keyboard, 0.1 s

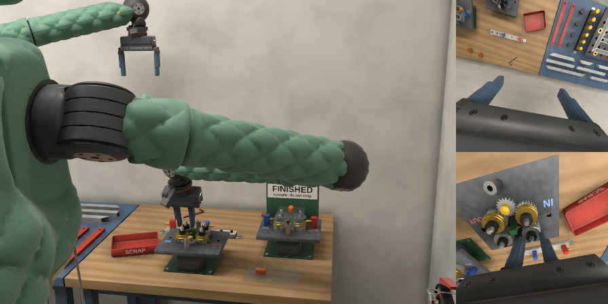R -143 601 1451, 5 96 27, -98 0 20, 30. L -304 178 1759, 0 100 0, -98 0 19, 110. Base. Camera 718, -1 26 97, 100 3 0

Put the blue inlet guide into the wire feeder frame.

R> d4 r5 w10 k1
